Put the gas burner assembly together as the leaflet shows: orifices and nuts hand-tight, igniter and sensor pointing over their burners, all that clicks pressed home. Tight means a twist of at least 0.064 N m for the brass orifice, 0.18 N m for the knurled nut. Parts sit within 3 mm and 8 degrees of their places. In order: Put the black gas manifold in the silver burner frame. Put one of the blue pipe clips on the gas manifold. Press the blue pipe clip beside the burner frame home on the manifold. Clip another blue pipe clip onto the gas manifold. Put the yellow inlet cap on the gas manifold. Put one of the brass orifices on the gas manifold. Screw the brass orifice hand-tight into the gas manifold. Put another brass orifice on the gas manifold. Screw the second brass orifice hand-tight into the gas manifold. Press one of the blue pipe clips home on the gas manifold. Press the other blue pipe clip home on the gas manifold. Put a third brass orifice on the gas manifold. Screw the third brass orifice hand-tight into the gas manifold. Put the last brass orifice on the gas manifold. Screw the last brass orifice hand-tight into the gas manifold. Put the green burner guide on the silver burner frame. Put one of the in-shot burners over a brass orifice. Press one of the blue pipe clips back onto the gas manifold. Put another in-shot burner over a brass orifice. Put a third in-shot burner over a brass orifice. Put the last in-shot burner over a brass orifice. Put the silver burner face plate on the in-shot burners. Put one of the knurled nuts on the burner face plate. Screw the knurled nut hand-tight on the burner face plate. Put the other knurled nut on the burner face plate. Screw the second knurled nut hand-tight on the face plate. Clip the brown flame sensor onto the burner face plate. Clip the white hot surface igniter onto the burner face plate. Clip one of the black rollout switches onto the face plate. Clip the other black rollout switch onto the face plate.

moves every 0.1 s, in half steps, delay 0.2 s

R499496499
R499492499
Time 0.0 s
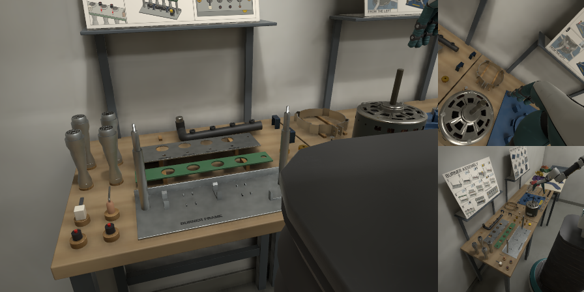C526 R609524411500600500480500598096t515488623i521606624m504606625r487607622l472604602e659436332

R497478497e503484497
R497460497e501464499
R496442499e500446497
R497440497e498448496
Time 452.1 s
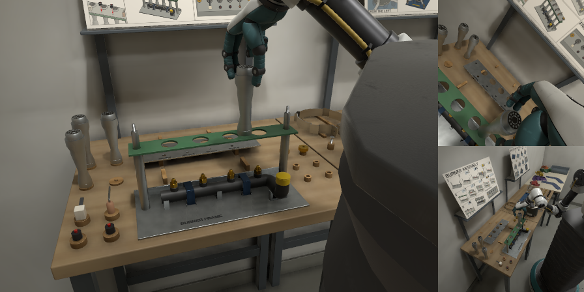C526 R511532391500600500450500587050t515515624i523580625m506581625r490540566l479539559e579533340

Rt500503500i500496500m500495500
Rt500503500i500496500m500495500
Rt500503500i500496500m500495500
R497498497t500503500i500496500m500495500
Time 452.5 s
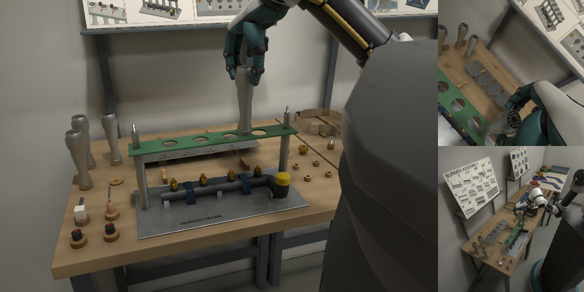C526 R511532391500600500450500587039t515519624i523573625m506574625r490540566l479539560e579533340

Rt500499500i501500500m500495500
Rt500504499i500499499m500499499r500500499l500500499
Rt501514498i499495499m500496498r500500497l500500497
Rt502520495i499492498m500493497l501500497
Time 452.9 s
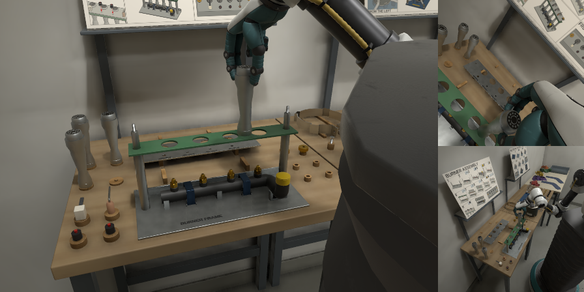C526 R511532391500600501450500587034t515520624i524570625m506569625r490540566l479539560e579533340

Rt501514497i499493499m500494498r500500497
Rt501514497i499492499m500492498r500500497l501501497
hold
Rt501515497i499491498r499500497l500500498
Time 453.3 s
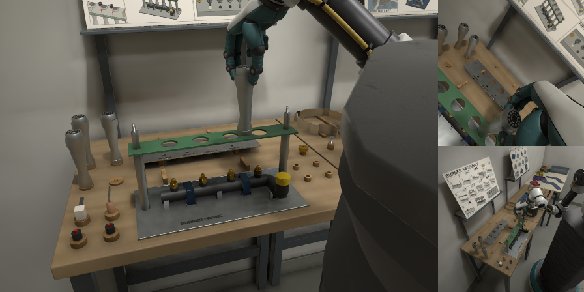C526 R511532391500600500450500587032t515523624i524570625m506570625r491540563l479539557e579533340

Rr499500497l500500498
Rt501516496l500500498
Rt501517496m500492497r500501497l500501498
R499494499t501518496l500501498
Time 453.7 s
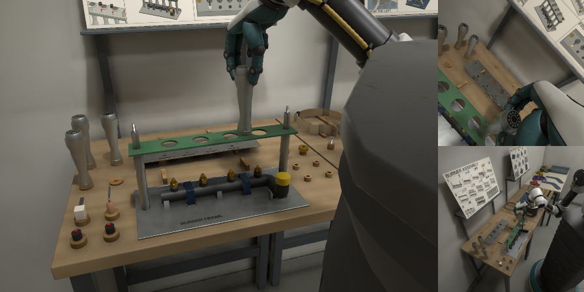C526 R511532391500600501450500587032t515522624i524569625m506569625r490540560l479540554e579533340

R499490499
R503488500500504500500i499491498r500501499l500501499
R513488501500510500500t501519495m499491497
R520492502500514500500
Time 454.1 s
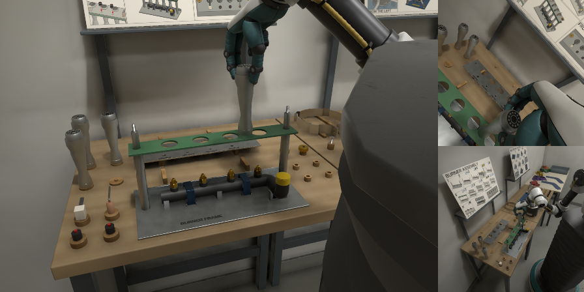C526 R511532391500600500450500587031t515522624i524569625m506569625r490541557l478541551e579533341

R523494505500516500500t501520495r500502499
R523496505500518500500i499490498m500490497
R523496505500518500500
R517496502500514500500t502520495
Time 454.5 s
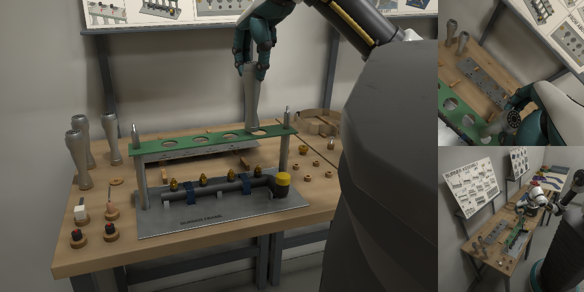C526 R515531392500600500459500591031t515523624i524569625m506569625r490543556l478542551e582532343

hold
hold
hold
hold
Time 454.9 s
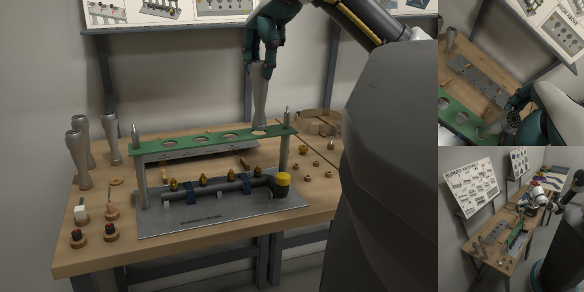C526 R519530393500600500466500594031t515523624i524569625m506569625r490543556l478542551e585531344

hold
R497500497
R500504497
R501508496500498503500
R501508496
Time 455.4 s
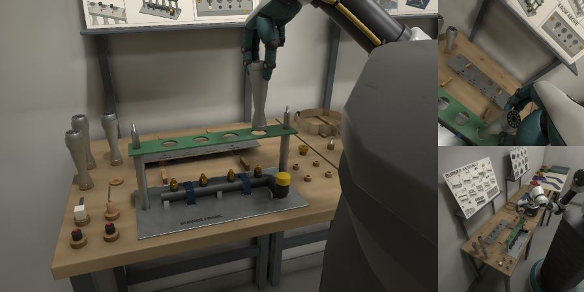C526 R518531393500600500466500594031t515523624i524569625m506569625r490543556l478542551e585531344

R501506496
R500506497
R497506497
R496506499
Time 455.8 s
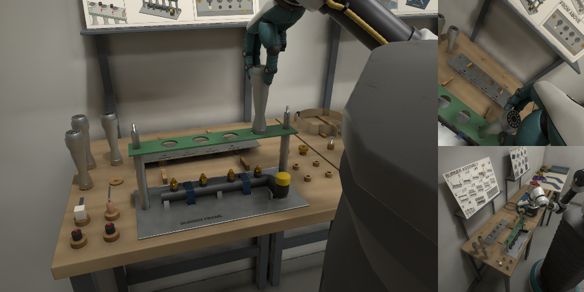C526 R519533393499600500465499594031t515523624i524569625m506569625r490543556l478542551e589530344

R497504497
R497504497
R497504497
R497506497
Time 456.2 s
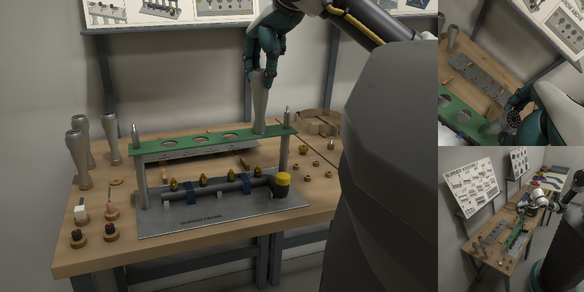C526 R519534393499600500465499594031t515523624i524569625m506569625r490543556l478542551e589530343

R500506497
R500506497
R499504499
hold
